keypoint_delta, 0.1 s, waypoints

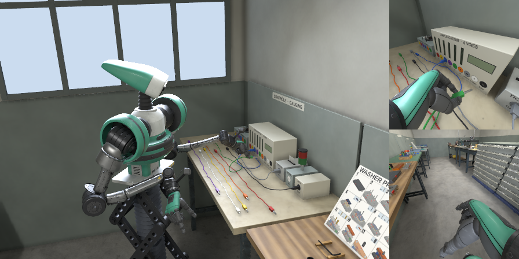R -60 758 1149, 56 80 -22, -37 1 -93, 72, tips 15 -12 123, 15 106 124, 6 43 74, -10 40 66, -22 39 60. L 287 746 1802, 57 81 -15, -25 0 -97, 2, tips 18 -34 124, 16 -57 126, 7 -45 62, -10 -43 56, -22 -42 51. Base. Camera 850, -1 30 95, 100 5 0

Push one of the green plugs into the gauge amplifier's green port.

R500500500498501496501501504t500500500i500500500m500500500r500500500l500500500 L494496534507501526499501519t501477491i504525489m500500500r500500500l501502501 B500500500
